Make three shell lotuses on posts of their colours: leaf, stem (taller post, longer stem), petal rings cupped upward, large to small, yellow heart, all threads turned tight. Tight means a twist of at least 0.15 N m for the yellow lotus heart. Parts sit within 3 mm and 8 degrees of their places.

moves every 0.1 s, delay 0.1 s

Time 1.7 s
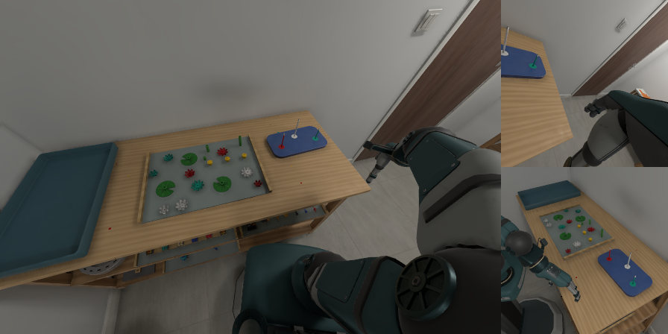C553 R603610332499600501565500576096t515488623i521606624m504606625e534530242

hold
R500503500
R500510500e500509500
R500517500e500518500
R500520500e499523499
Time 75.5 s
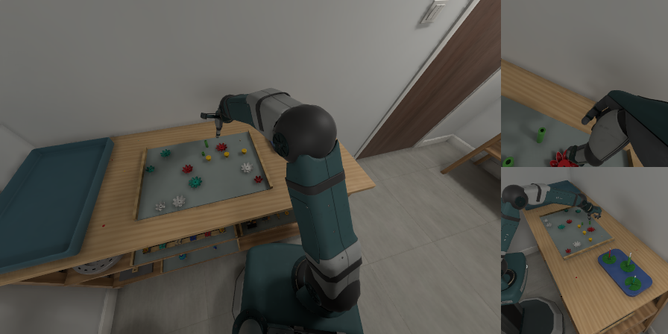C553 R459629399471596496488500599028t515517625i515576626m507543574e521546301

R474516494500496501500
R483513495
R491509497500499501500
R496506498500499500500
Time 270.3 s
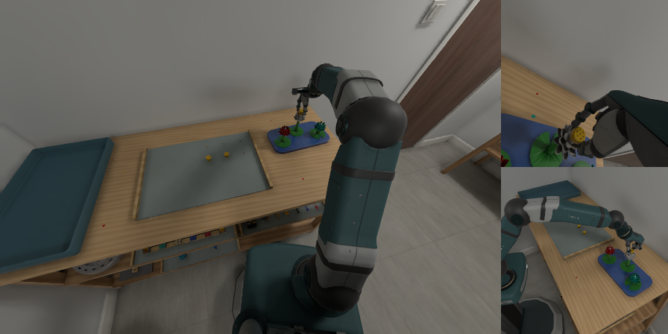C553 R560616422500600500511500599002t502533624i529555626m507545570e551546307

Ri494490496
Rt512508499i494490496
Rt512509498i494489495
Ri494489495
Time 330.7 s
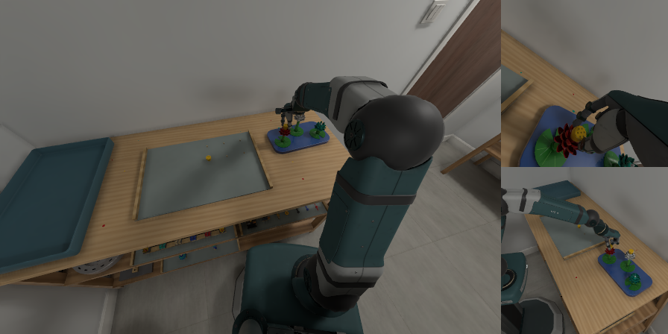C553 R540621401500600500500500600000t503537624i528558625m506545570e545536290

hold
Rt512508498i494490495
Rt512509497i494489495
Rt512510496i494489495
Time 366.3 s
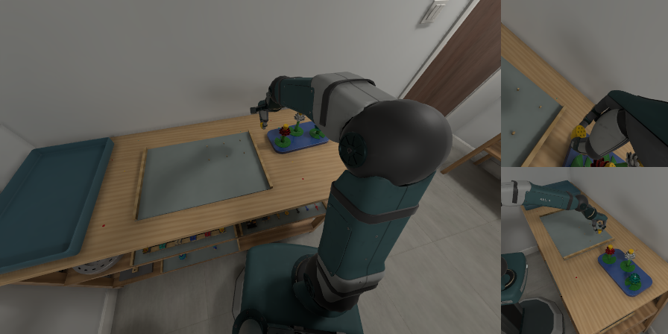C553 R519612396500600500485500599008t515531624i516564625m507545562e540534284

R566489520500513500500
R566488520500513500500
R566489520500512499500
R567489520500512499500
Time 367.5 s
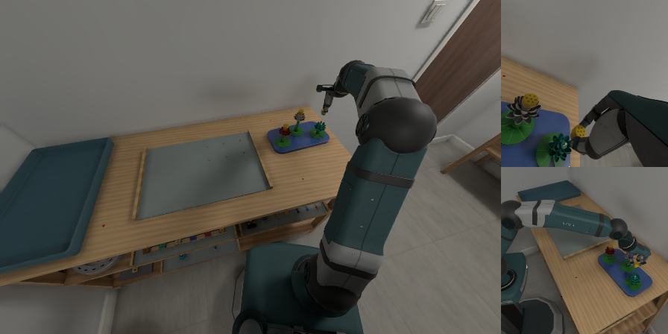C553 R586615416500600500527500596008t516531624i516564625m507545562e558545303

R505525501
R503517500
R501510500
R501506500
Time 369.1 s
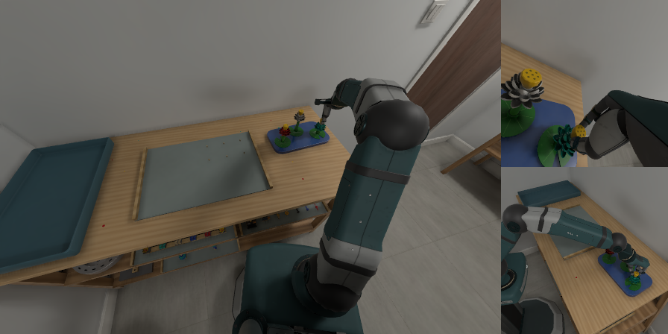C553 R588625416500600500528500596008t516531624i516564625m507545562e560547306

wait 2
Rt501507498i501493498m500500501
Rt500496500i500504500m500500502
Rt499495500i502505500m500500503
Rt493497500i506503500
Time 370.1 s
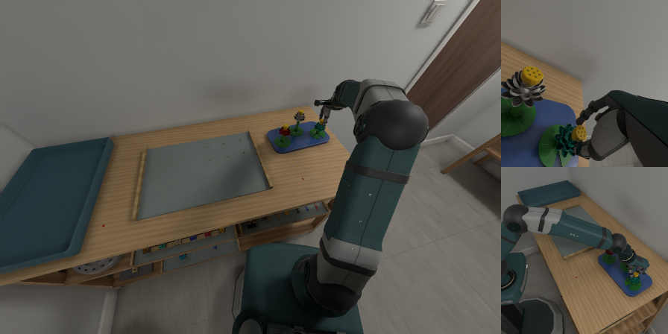C553 R587626416500600500527500596011t505529625i527565625m507545566e560547306

Rt508513499i495488497
Rt511514498i493486496
Rt512509499i494490497
hold
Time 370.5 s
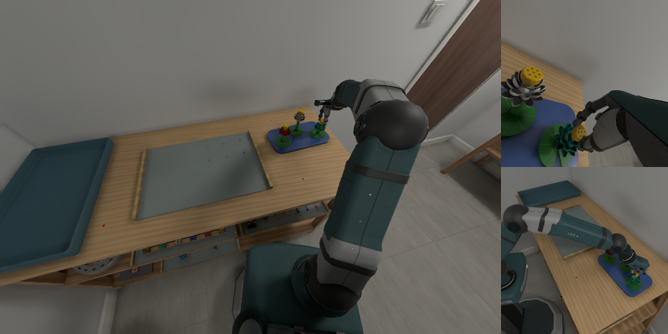C553 R587626416500600500528500596000t503537625i528558625m507545568e560547306

Rt512509498i494490496m500500501
Rt512510497i494490496
Rt513511496i494489495
Rt512513495i494488495
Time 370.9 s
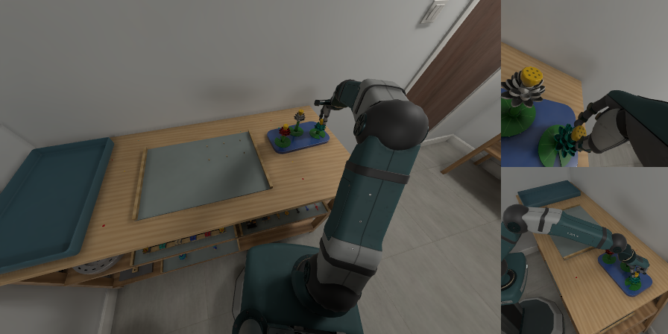C553 R587626416500600500527500596004t507534625i525561626m507545569e560547306

Rt511514495
Rt510515495i496487495
Rt509516495
Rt504500500i498501500
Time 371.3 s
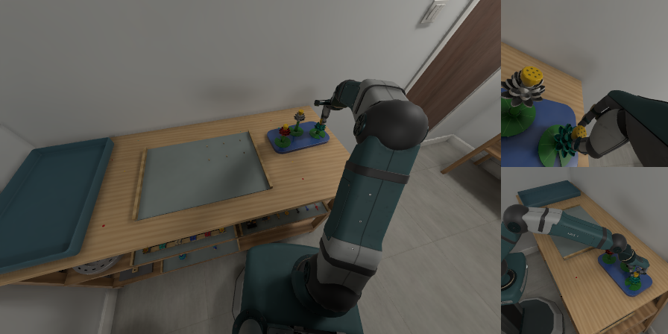C553 R587626416500600500527500596008t515531625i516563625m507545569e560547306

Rt502496499i500504500
Ri500505500
Rt496497500i504503500
Rt489500500i510500500
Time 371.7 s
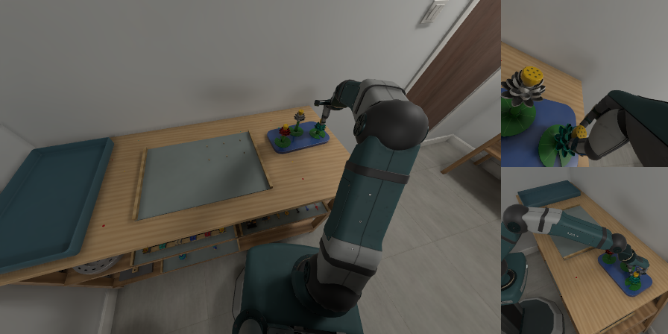C553 R587626416500600500527500596014t518528624i515568625m507545569e560547306

Rt485505500i514495500
Rt486507500i512493500
Rt495509500i505492499
Rt504512499i497489498
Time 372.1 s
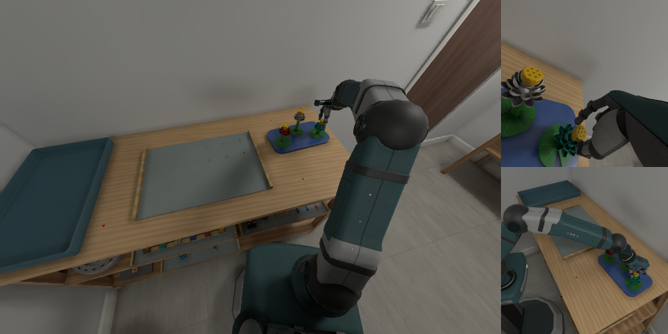C553 R587626416500600500528500596007t501531625i531563626m507545569e560547306

Rt511514498i493486496
Rt513509499i494490497
hold
Rt512509498i494491496
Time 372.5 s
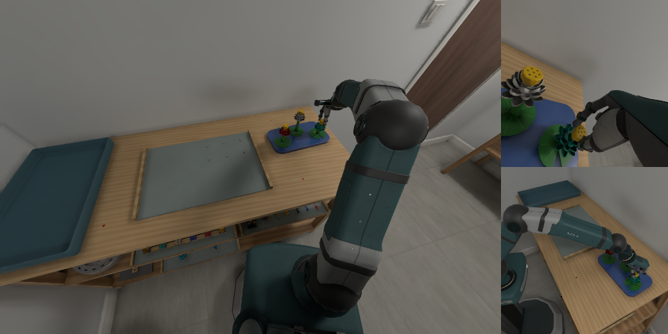C553 R587626416500600500528500596001t505536625i528559625m507545569e560547306

Ri494490496
Rt512511496i494490495
Rt512512495i494489495
Rt512513495i494488495
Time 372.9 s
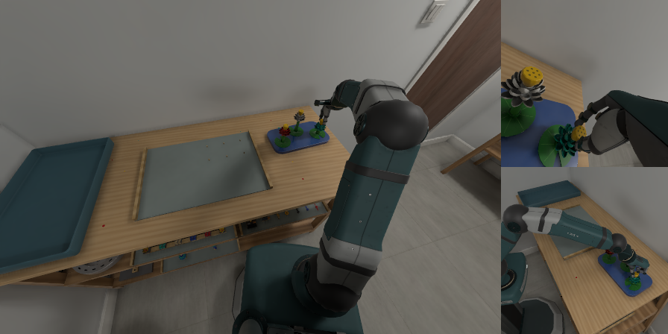C553 R587626416500600500527500596005t507533625i524561625m507545569e560547306

Rt511514495
Ri497486496
Rt504500500i497501500
Rt503498500i498503500
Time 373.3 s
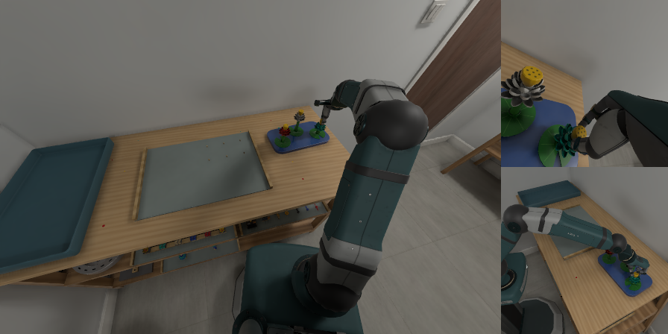C553 R587626416500600500527500596009t516531625i516564625m507545569e559547306

Rt502496500i499505500
Rt499497500i502503500
Rt492499500i507501500
Rt486503500i513497500
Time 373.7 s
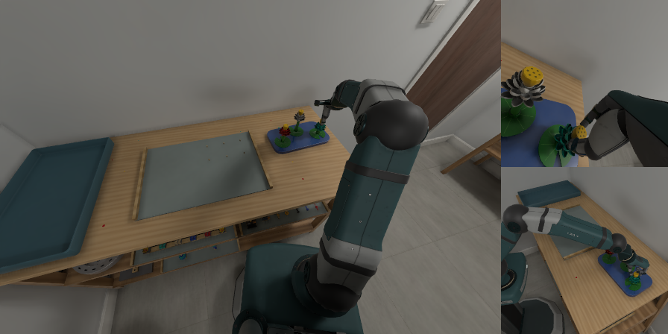C553 R587626416500600500527500596014t517527625i515568625m507545569e560547306

Rt485507500i514494500
Rt491508499i508493499
Rt500510499i500490498
Rt508513498i494487497
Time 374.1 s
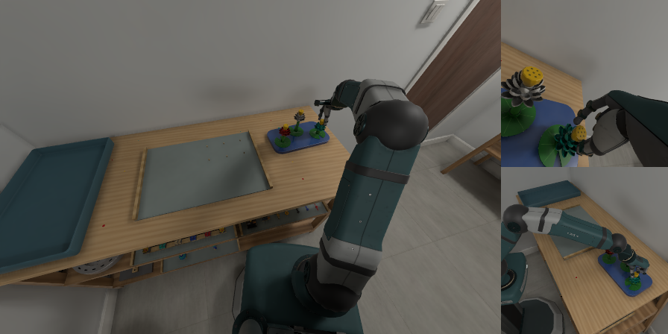C553 R587626416500600500528500596007t501532625i530563625m507545569e560547306

Rt511513498i493487496
Rt512509499i495490497
Ri495491497
Rt512509498i494490496
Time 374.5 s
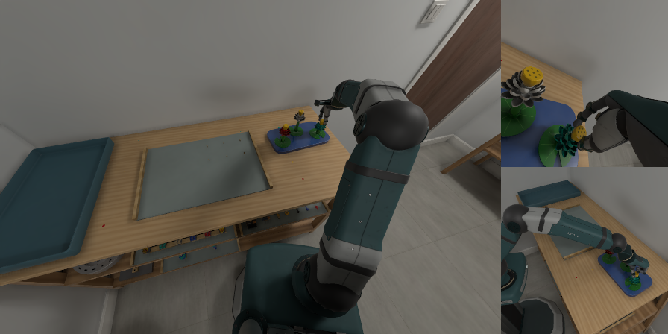C553 R587626416500600500528500596001t504536625i527559625m507545569e560547306

Rt513510497
Rt513511496i494489495
Rt513513495i495488495
Ri495487495
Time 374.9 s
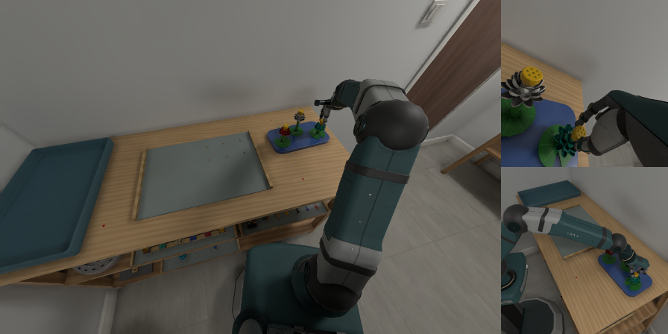C553 R587626416500600500527500596005t508533625i523562626m507545569e559547306

Rt510515495i496487495
Rt509516495
Rt504499500i498502500
Rt502496499i499505500
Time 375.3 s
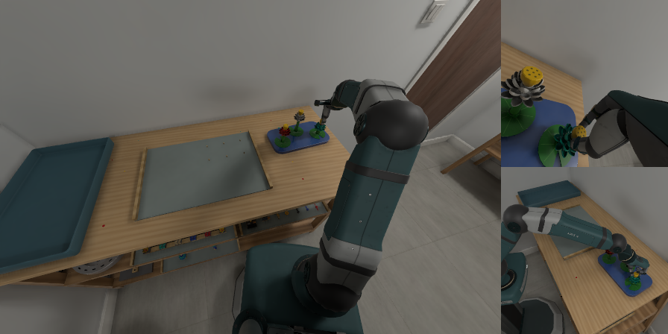C553 R587626416500600500527500596008t516531625i515564625m507545569e560547306

R500500500t500496499
Rt495498500i505502500
Rt488501500i511499500
Rt485505500i515495500
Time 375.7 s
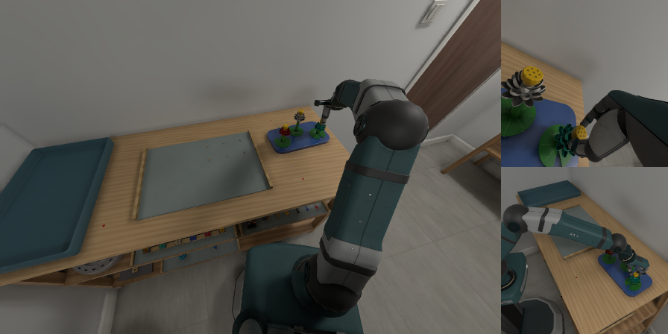C553 R587626416500600500527500596014t514527625i518568625m507545569e560547306

Rt488508500i511493500
Rt497509500i504492499
Rt506512499i496488498
Rt511514498i493486496
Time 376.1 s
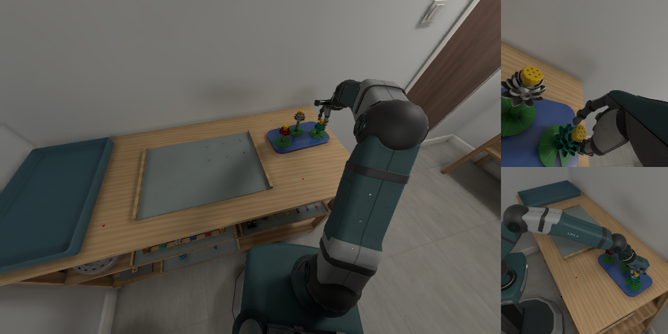C553 R588626416500600500528500596002t502535625i530560625m507545569e560547306

Rt512509499i494490497
hold
Rt512509498i494491496
Rt512510497i494490496
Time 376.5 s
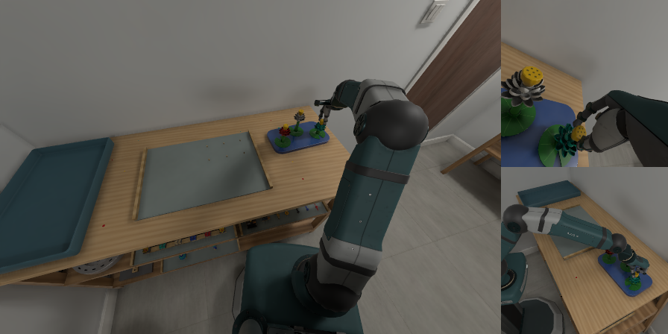C553 R588626416500600500528500596002t505535625i527559625m507545569e560547306

Rt512511496i493490495
Rt512512495i494489495
Rt512513495i495488495
Ri496487495
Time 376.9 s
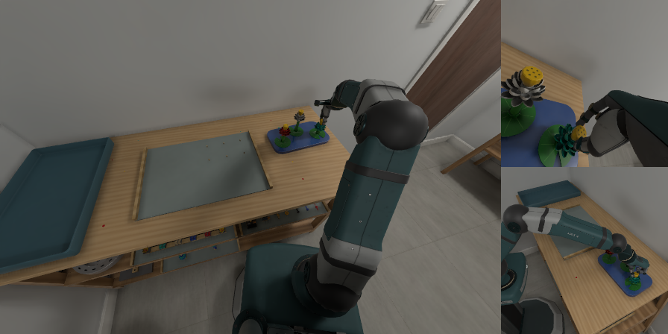C553 R587626416500600500527500596007t511532625i520563625m507545569e560547306

Rt509516495i498486496
Rt504500500i498501500
Rt503497500i499504500
Rt501496500i499505500
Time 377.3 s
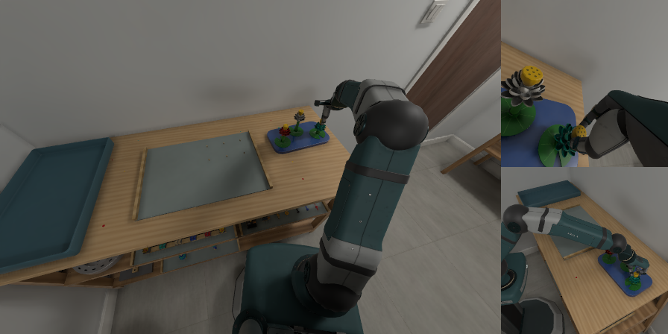C553 R587626416500600500527500596010t517530625i516565626m507545569e560547306

Rt497497500i502503500
Rt490500500i508500500
Rt485504500i513496500
Rt486507500i513493500
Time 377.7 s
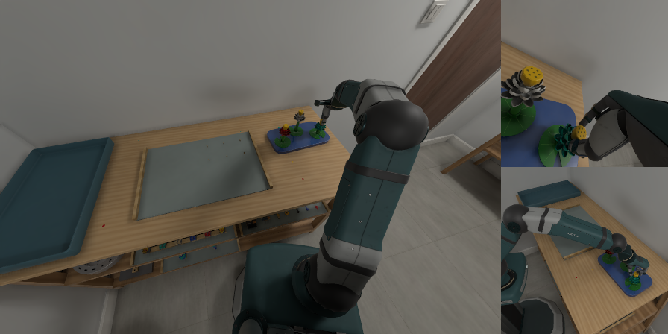C553 R588626416500600500528500596014t511527625i521568625m507545569e560547306

Rt493508499i507493499
Rt503511499i499490498
Rt510514498i494487497
Rt510513498i493487496
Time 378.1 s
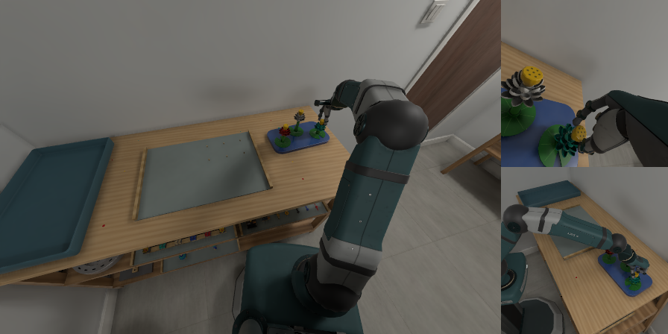C553 R588626416500600500528500596002t502536625i530560625m507545569e560547306

Rt512508499i495490497
Rt512508498i494490496
Rt513509498i494490496
Rt512510496
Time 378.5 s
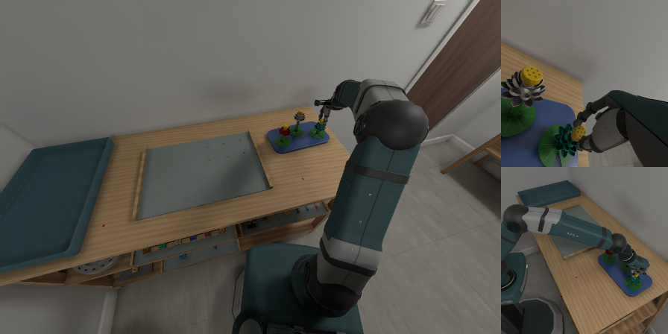C553 R587626416500600500528500596003t506534625i526560626m507545569e559547306

Rt512512496i494489495
Rt512513495i494488495
Rt512514495
Ri497486495
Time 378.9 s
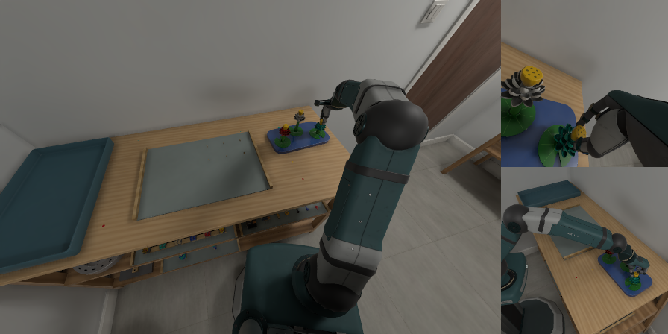C553 R587626416500600500527500596008t512531625i519563625m507545569e560547306

Rt508516495i499486496
Rt503499500i498503500
Rt502496500i500505500
Rt499496500
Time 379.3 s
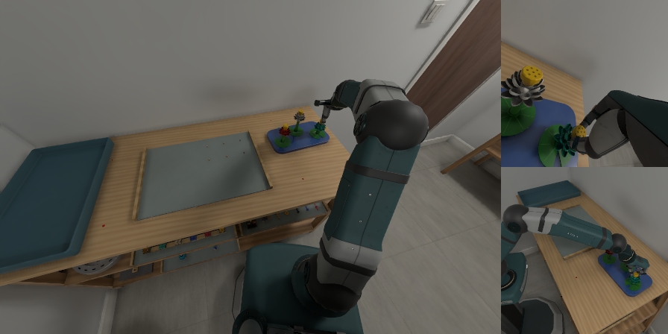C553 R588626416500600500527500596009t517530625i515564626m507545569e560547306

Rt493498500i506502500
Rt487502500i512498500
Rt485506500i514494500
Rt490508500i510493500
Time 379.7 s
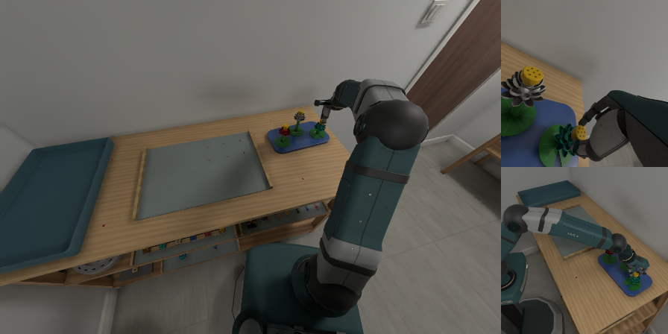C553 R588626416500600500528500596013t508528625i524567626m507545569e560547306

Rt499510499i502491499
Rt507513498i495488497
Rt511514498i493486496
R500500500t512508499i494490497
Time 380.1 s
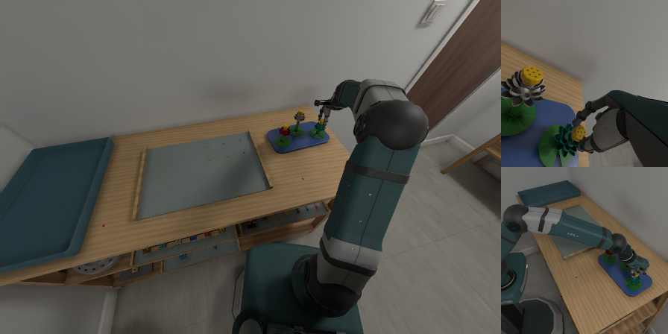C553 R588626416500600500528500596000t503536625i529558625m507545569e560547306

hold
Rt512509498i494490496
Rt512510497i494490495
Rt512511496i493489495
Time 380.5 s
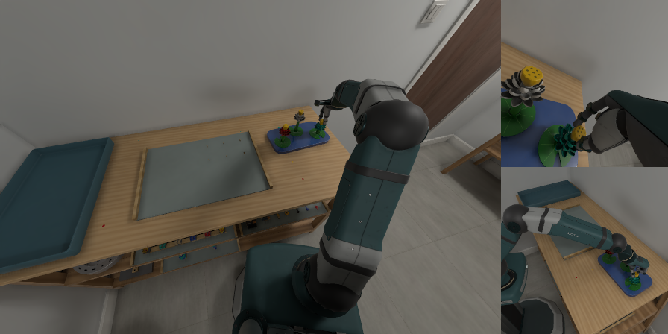C553 R587626416500600500528500596003t506534625i526560626m507545569e560547306

Rt512512495
Rt511514495i495487495
Rt511515495
hold
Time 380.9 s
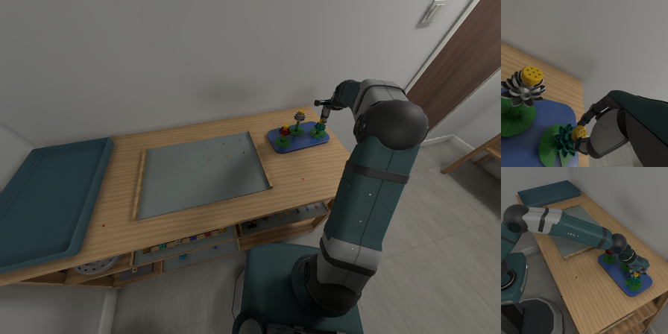C553 R587626416500600500527500596008t512531625i519563626m507545569e560547306

Rt504500500i498501500
Rt502497500i498504500
R500500500t501496500i499505500
Rt496497500i503503500
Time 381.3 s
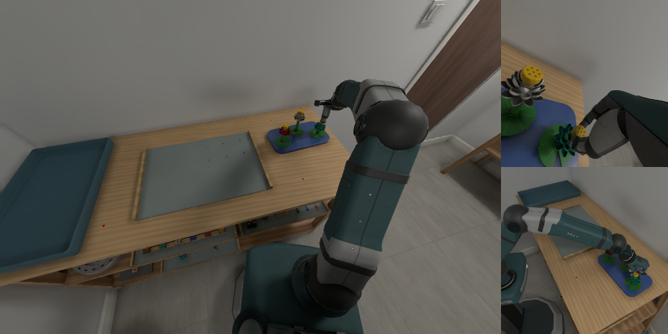C553 R587626416500600500527500596012t518529625i515566626m507545569e560547306

Rt489500500i510500500
Rt485505500i514495500
Rt487507499i513493499
Rt495509499i505492499
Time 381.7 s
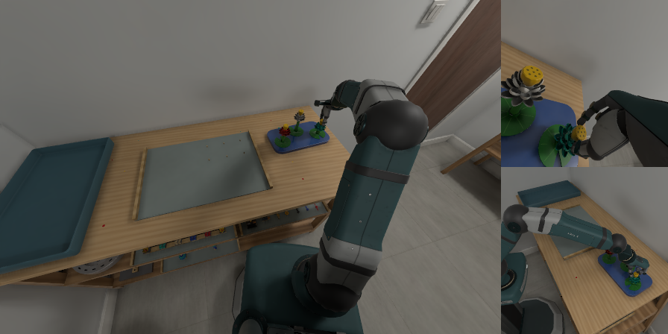C553 R588626416500600500528500596011t505529625i527565626m507545569e560547306

Rt504511499i497489498
Rt510514498i493486496
Rt512509499i494490497
hold
